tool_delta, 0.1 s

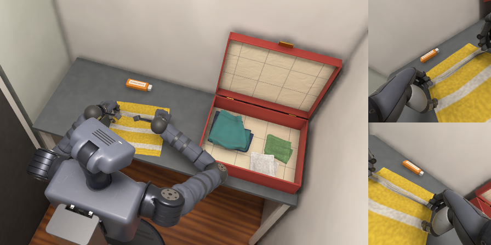R -35 1412 916, -11 99 12, 20 -9 97, 35, tips 15 22 124, 21 72 125, 4 72 125, -13 73 121, -28 75 109. L -239 1413 950, 15 99 6, -21 9 -97, 35, tips 15 -22 125, 21 -72 125, 4 -72 125, -13 -73 122, -28 -74 109. Base. Camera 1484, 6 83 55, 100 -7 0

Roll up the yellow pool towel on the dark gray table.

R499470498502501500499t500500500i500499500m500500500r500500500l500500500 L500529498498501500501t500500500i500500500m500500500r500500500l500500500 B500500500
